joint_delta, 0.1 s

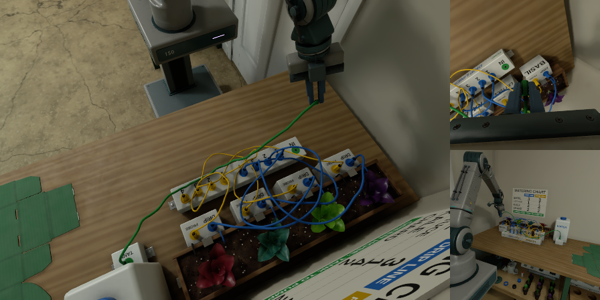R joints -14 27 2 94 1 34 42, 657 174 222, 40 14 -90, 39 86 31, 11. Torso joints 458. Camera 891 -186 714, -37 18 -91, 43 90 0

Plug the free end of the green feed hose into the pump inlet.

R485488479509429450453489
